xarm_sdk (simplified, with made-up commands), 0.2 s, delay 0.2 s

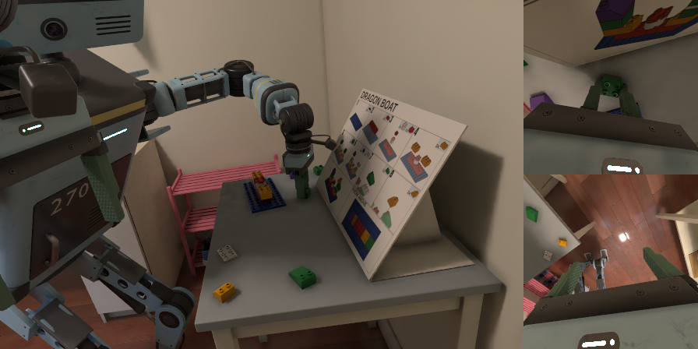R 443 -303 282, 0 0 -100, 0 -100 0, 110. L 508 320 17, -1 0 -100, -10 -99 0, 30. Base. Camera 709 -466 423, -35 86 -39, 94 31 -15
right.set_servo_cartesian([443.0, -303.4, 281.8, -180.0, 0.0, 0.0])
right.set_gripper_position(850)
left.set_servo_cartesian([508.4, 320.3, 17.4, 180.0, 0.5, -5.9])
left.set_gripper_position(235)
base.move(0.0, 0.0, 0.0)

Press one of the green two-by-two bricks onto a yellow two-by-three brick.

left.set_servo_cartesian([498.5, 314.5, 44.6, 180.0, 0.5, -12.9])
left.set_gripper_position(127)
base.move(-0.1, 0.0, 0.0)
